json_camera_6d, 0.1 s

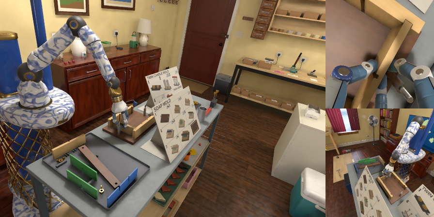R -223 97 1136, 18 93 32, -46 37 -81, 13, tips 0 -11 147, 13 11 147, -12 10 147. Base. Camera 1549, 13 -87 -47
{"arm": {"position": [-0.223, 0.097, 1.136], "rotation": [0.872, 0.003, -0.489, -0.456, 0.365, -0.811], "gripper": 0.013, "thumb": [0.000, -0.011, 0.147], "index": [0.013, 0.011, 0.147], "middle": [-0.012, 0.010, 0.147]}, "base": [0.000, 0.000, 0.000]}

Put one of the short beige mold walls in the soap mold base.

{"arm": {"position": [-0.223, 0.097, 1.136], "rotation": [0.872, 0.005, -0.489, -0.457, 0.365, -0.811], "gripper": 0.003, "thumb": [0.000, -0.012, 0.147], "index": [0.016, 0.013, 0.147], "middle": [-0.015, 0.012, 0.147]}, "base": [0.000, 0.000, 0.000]}
